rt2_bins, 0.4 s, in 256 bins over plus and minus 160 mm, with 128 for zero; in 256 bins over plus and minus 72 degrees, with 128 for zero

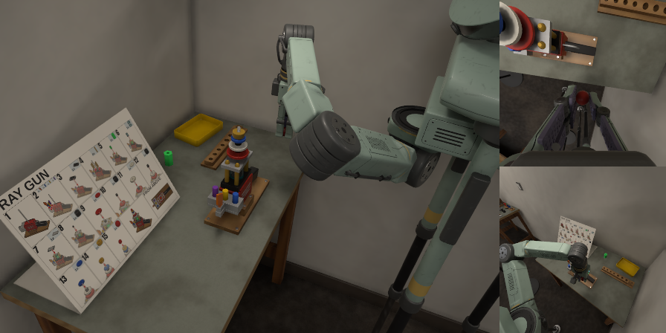R 547 -12 1001, 0 1 -100, 23 -97 -1, 21. Base. Camera 244 870 1571, 33 -72 -61, -89 -45 6

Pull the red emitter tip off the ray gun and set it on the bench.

0 128 127 52 128 128 128 237 128 128 128
